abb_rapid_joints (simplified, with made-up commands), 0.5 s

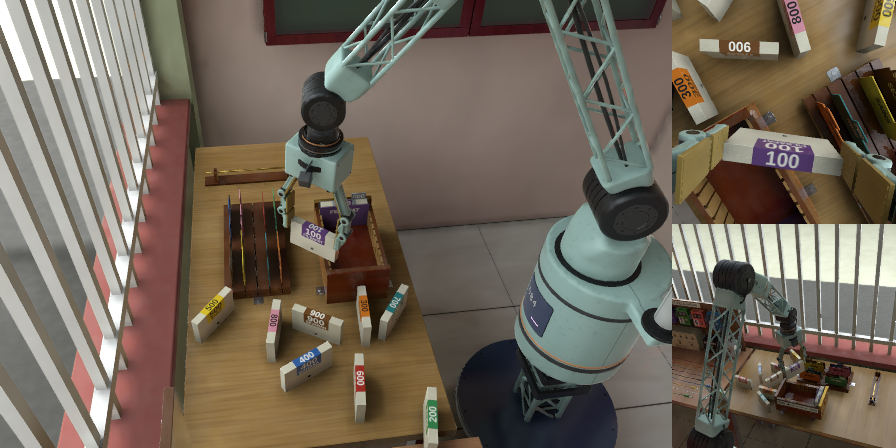R joints 8 26 116 0 35 -61, 691 -98 205, 6 -1 -100, 80 -60 5, 120. Torso joints 91. Base. Camera 798 876 1156, -12 -71 -69, -99 14 2
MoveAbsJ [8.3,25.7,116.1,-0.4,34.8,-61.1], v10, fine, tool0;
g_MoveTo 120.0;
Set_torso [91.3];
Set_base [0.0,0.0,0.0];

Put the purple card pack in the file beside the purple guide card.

MoveAbsJ [19.1,22.2,121.7,2.0,32.8,-103.8], v300, fine, tool0;
g_MoveTo 116.3;
Set_base [0.0,0.2,0.0];
